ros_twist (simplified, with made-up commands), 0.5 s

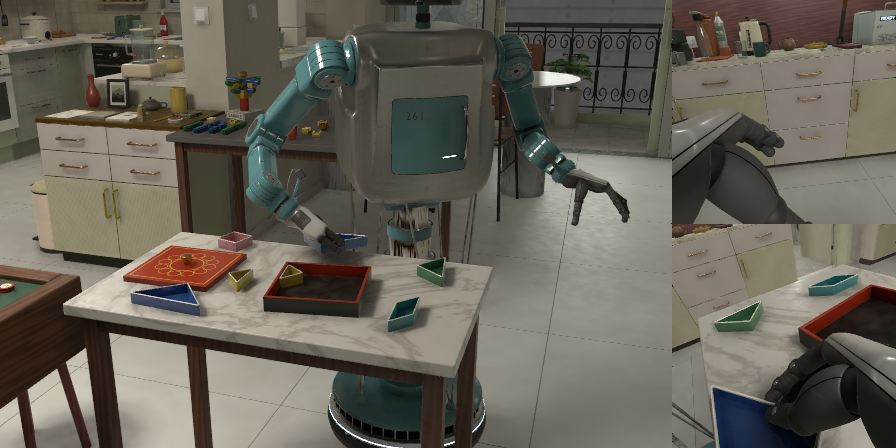R 192 -256 47, -27 69 -67, 96 21 -18, 0, tips 15 41 125, 24 54 125, 6 56 125. L 350 358 107, 61 -10 -78, -31 -94 -13, 96, tips 15 12 123, 21 -106 124, 4 -106 125. Base. Camera 1835 -655 668, -92 22 -32, 24 97 -1

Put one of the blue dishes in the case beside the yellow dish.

right_twist: {linear: {x: 0.140, y: -0.037, z: 0.052}, angular: {x: 0.00, y: -0.01, z: 0.12}}
right_gripper: {position: 0.000}
right_thumb: {thumb_x: 0.000, thumb_y: 0.011, thumb_z: -0.007}
right_index: {index_x: -0.002, index_y: -0.004, index_z: -0.002}
right_middle: {middle_x: 0.001, middle_y: -0.006, middle_z: -0.003}
left_twist: {linear: {x: 0.000, y: 0.000, z: 0.000}, angular: {x: 0.00, y: 0.00, z: 0.00}}
left_gripper: {position: 0.096}
left_thumb: {thumb_x: 0.000, thumb_y: 0.000, thumb_z: 0.000}
left_index: {index_x: 0.000, index_y: 0.000, index_z: 0.000}
left_middle: {middle_x: 0.000, middle_y: 0.000, middle_z: 0.000}
cmd_vel: {linear: {x: 0.000, y: 0.000}, angular: {z: 0.000}}
